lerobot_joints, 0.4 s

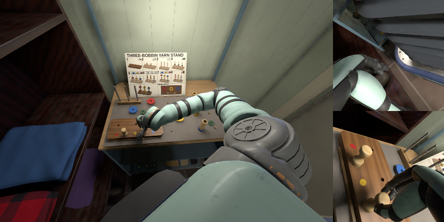R joints 45 54 -64 129 53 -96 107, 397 -141 913, -1 1 -100, 100 9 -1, 18, tips 14 24 104, 18 55 106, 3 53 105. L joints -16 14 -31 42 -36 3 37, 39 246 466, -25 13 -96, -85 44 28, 81, tips 13 10 103, 18 -89 104, 3 -90 105. Torso joints 312. Base. Head -36 48. Camera 85 -46 1436, 50 -39 -77, -58 -81 3
{"right_j1.pos": 45.3, "right_j2.pos": 53.7, "right_j3.pos": -64.3, "right_j4.pos": 128.7, "right_j5.pos": 53.0, "right_j6.pos": -96.3, "right_j7.pos": 107.1, "right_grip.pos": 22, "right_thumb_x.pos": 13.8, "right_thumb_y.pos": 23.5, "right_thumb_z.pos": 104.2, "right_index_x.pos": 18.1, "right_index_y.pos": 54.7, "right_index_z.pos": 105.7, "right_middle_x.pos": 3.2, "right_middle_y.pos": 53.5, "right_middle_z.pos": 104.6, "left_j1.pos": -15.9, "left_j2.pos": 14.1, "left_j3.pos": -31.3, "left_j4.pos": 41.7, "left_j5.pos": -36.3, "left_j6.pos": 3.5, "left_j7.pos": 37.3, "left_grip.pos": 100, "left_thumb_x.pos": 12.7, "left_thumb_y.pos": 10.4, "left_thumb_z.pos": 103.3, "left_index_x.pos": 17.8, "left_index_y.pos": -89.0, "left_index_z.pos": 104.3, "left_middle_x.pos": 3.4, "left_middle_y.pos": -89.5, "left_middle_z.pos": 105.2, "t1.pos": 311.7, "forward.pos": 0.0, "left.pos": 0.0, "turn_left.pos": 0.0, "pan.pos": -35.6, "tilt.pos": 47.9}

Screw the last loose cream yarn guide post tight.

{"right_j1.pos": 43.2, "right_j2.pos": 41.0, "right_j3.pos": -60.7, "right_j4.pos": 125.0, "right_j5.pos": 68.2, "right_j6.pos": -135.1, "right_j7.pos": 146.8, "right_grip.pos": 4, "right_thumb_x.pos": 17.2, "right_thumb_y.pos": 39.5, "right_thumb_z.pos": 99.2, "right_index_x.pos": 17.1, "right_index_y.pos": 41.7, "right_index_z.pos": 101.7, "right_middle_x.pos": 3.1, "right_middle_y.pos": 51.5, "right_middle_z.pos": 104.1, "left_j1.pos": -15.9, "left_j2.pos": 14.0, "left_j3.pos": -31.3, "left_j4.pos": 41.7, "left_j5.pos": -36.3, "left_j6.pos": 3.5, "left_j7.pos": 37.3, "left_grip.pos": 100, "left_thumb_x.pos": 12.7, "left_thumb_y.pos": 10.3, "left_thumb_z.pos": 103.3, "left_index_x.pos": 17.8, "left_index_y.pos": -89.0, "left_index_z.pos": 104.3, "left_middle_x.pos": 3.4, "left_middle_y.pos": -89.5, "left_middle_z.pos": 105.2, "t1.pos": 311.7, "forward.pos": 0.0, "left.pos": 0.0, "turn_left.pos": 0.0, "pan.pos": -35.5, "tilt.pos": 47.9}
